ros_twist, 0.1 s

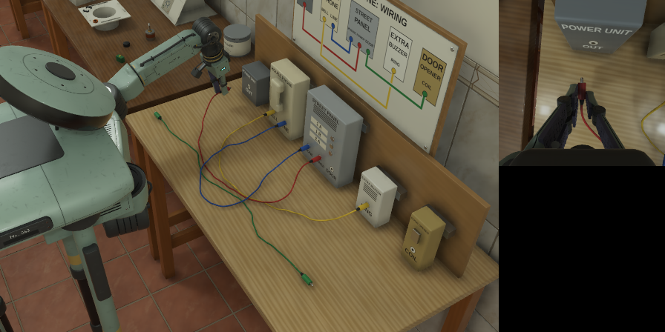R 727 408 80, 24 10 -97, 12 -99 -7, 13. Base. Camera -34 -1025 1236, 38 63 -68, 86 -51 1

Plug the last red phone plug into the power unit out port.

twist: {linear: {x: 0.111, y: -0.020, z: -0.023}, angular: {x: -0.02, y: -0.02, z: -0.33}}
gripper: {position: 0.000}
cmd_vel: {linear: {x: 0.000, y: 0.000}, angular: {z: 0.00}}
